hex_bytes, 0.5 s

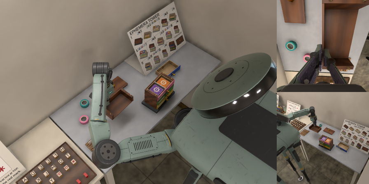R -160 1054 713, -1 100 0, 76 1 -65, 3. Base. Camera 2005, 0 81 59, 100 0 0

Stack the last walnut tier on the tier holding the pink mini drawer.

CAB9C25FD7F78137E3FF7800800800
